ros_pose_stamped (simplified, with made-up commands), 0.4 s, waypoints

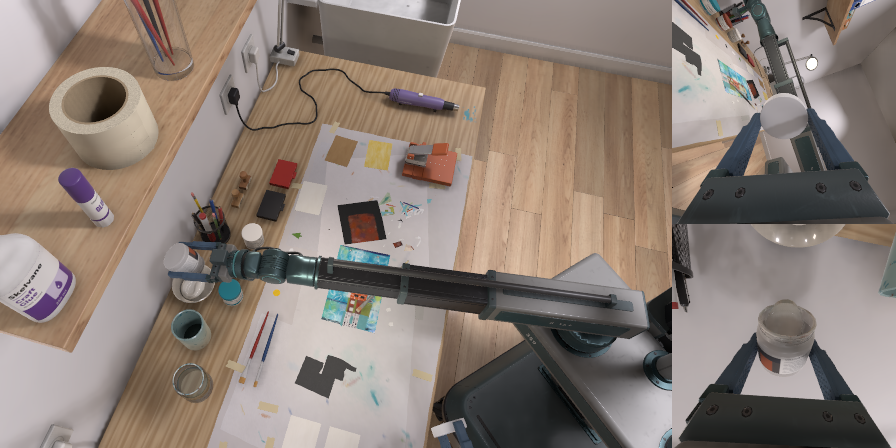R 809 -767 173, 77 -61 -18, 62 78 0, 66. L 486 -140 216, -26 -97 0, -25 7 97, 66. Camera 741 -158 1252, -25 -41 -88, -87 50 1
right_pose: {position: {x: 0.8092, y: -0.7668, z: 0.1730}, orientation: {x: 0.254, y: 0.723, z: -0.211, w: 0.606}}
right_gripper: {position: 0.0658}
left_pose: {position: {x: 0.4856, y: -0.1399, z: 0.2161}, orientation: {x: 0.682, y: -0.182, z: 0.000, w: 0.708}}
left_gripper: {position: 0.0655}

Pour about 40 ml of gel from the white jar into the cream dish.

right_pose: {position: {x: 0.8112, y: -0.7671, z: 0.1625}, orientation: {x: 0.258, y: 0.736, z: -0.207, w: 0.591}}
right_gripper: {position: 0.0562}
left_pose: {position: {x: 0.4858, y: -0.1400, z: 0.2160}, orientation: {x: 0.683, y: -0.182, z: 0.000, w: 0.708}}
left_gripper: {position: 0.0556}
